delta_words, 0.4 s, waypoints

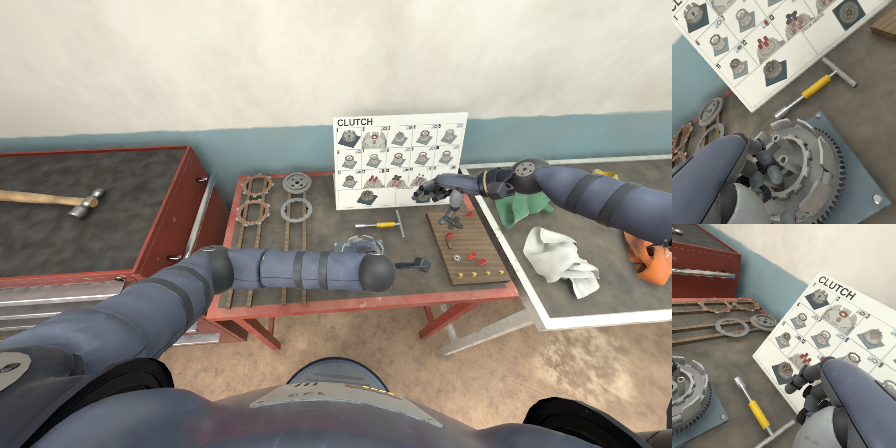R 250 507 413, -35 93 -11, -62 -14 77, 54, tips 15 0 124, 15 94 125, 6 44 74, -10 40 66, -21 39 60. L 77 609 284, 0 100 -3, 10 -3 -99, 15, tips 17 -25 107, 17 -68 108, 6 -43 74, -10 -41 65, -22 -40 58. Base. Camera 1476, 0 81 58, 100 0 0

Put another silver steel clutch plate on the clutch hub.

R right 0 close 1t500500500m500499499r500500500l501500500 L left 2 up 18 away 1 tipaway 0 open 1t500501500i500500500m500499502r500501500l501501501 B500500500
